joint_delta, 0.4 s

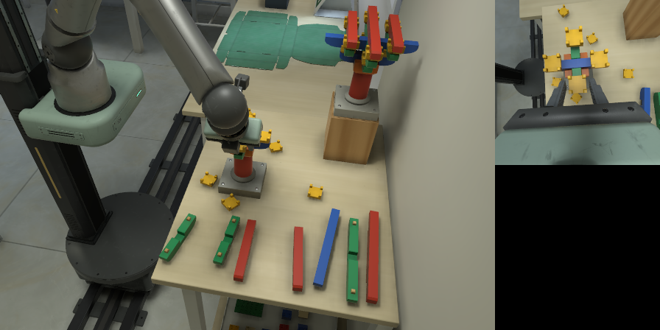R joints 27 35 -4 95 31 70 42, 514 -154 928, -1 53 -85, 100 2 0, 44. Torso joints 486. Base. Camera 663 -810 1524, -14 70 -70, 98 20 1

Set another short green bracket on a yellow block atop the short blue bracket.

R510490490471487539509500
